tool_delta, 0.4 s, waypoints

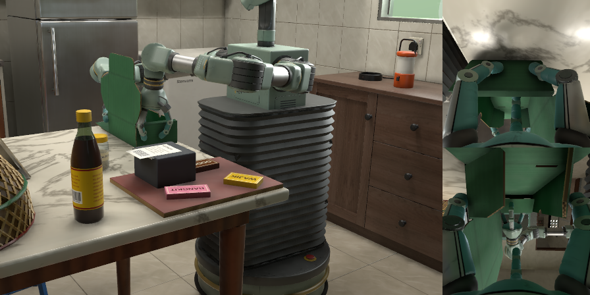R -307 366 1759, 51 41 -76, 83 -46 31, 142, tips 0 -86 145, 78 46 142, -68 39 147. L -211 410 1584, -10 98 15, -45 9 -89, 53, tips 0 33 147, 29 -17 147, -33 -19 147. Base. Camera 453, 1 27 96, 100 -2 0

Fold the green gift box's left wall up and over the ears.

R500501500499500500498t500505503i496496503m499501500 L502502515490516500495t500498500i493504500m500499500 B500500500
